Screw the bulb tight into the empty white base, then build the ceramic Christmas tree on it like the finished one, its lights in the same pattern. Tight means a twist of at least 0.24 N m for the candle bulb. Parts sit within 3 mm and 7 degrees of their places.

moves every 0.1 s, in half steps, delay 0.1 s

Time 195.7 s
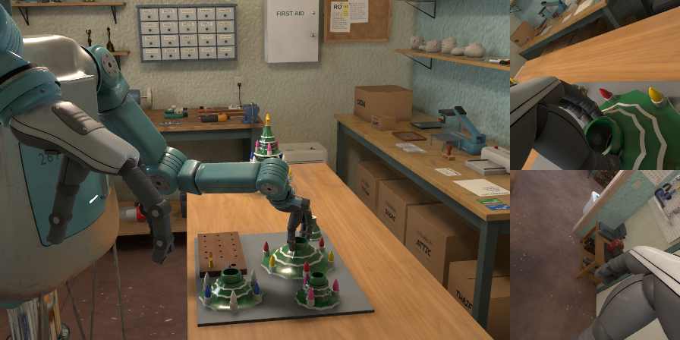C516 R462549372500600500596500472096t515488623i521606624m504606625e382541358 L524635566500600500449500414048t515485624i524424626m506420626e442589571

Lt502476495i499512498m500513497
Lt503467491i498517496m500517495
L497498501t503468492
L490482509t503467491i498520495m500514496
L477462519t503468491
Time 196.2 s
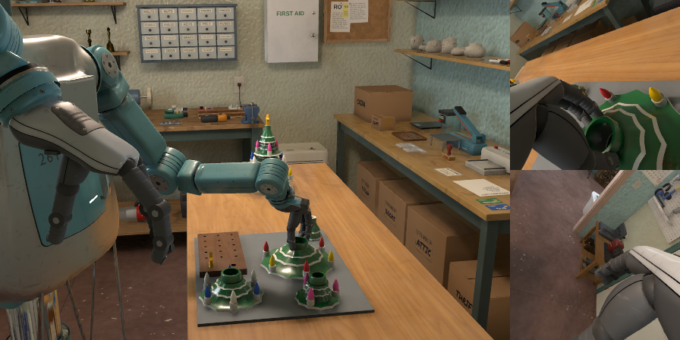C516 R462549372500600500596500472096t515488623i521606624m504606625e382541358 L523635566500600500449500414043t515482624i524425626m506425624e442589571

L454444537
L432438554500502500500e445490568
L418438566e433484578
L412442569e423480574
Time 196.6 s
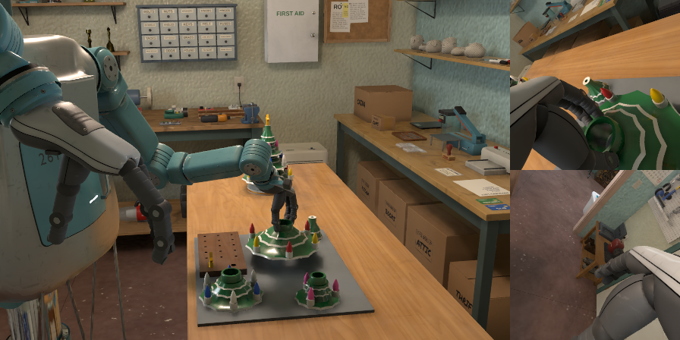C516 R462549372500600500596500472096t515488623i521606624m504606625e382541358 L512624575500600500448500414042t515482624i524425625m507425625e434588580

L410446571499502502500e417476569
L409446572e412470561
L409448572e407468552
L409450572502500501500
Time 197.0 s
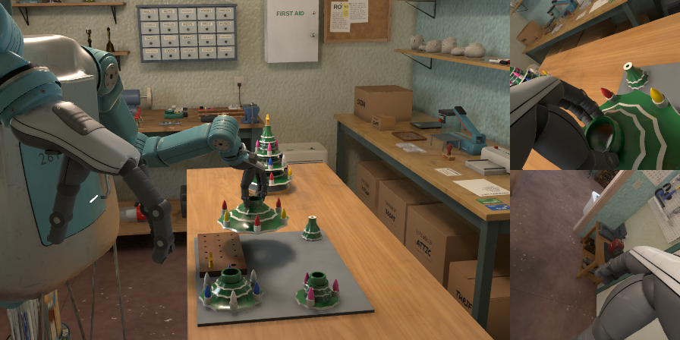C516 R462549372500600500596500472096t515488623i521606624m504606625e382541358 L493613590500600499447499415042t514482624i524425625m507425625e416583595

L412454571502502501500
L416458567
L432466554
L452474536
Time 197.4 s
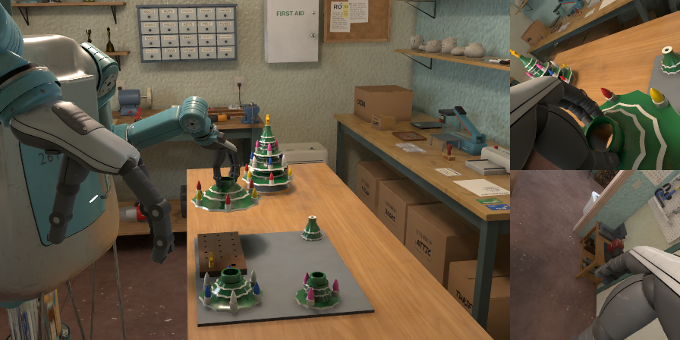C516 R462549372500600500596500472096t515488623i521606624m504606625e382541358 L475604605500600500446500416042t514482624i524425625m507425625e395577600

L477486519
hold
hold
Lt505468491
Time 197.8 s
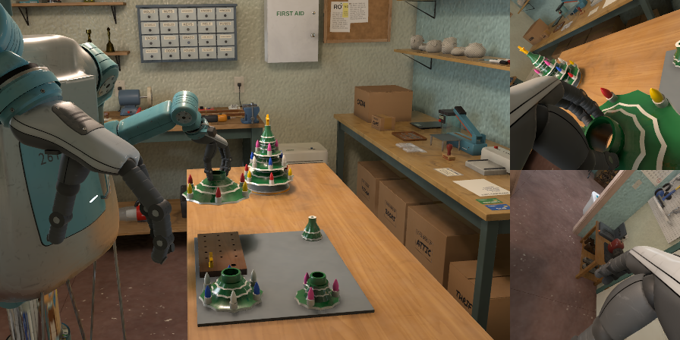C516 R462549372500600500596500472096t515488623i521606624m504606625e382541358 L470602608500600500446500416042t514482624i524425625m507425625e388576599

hold
L500498500500502500500 B499503500
B496509500
L499498502500500500500 B494515500
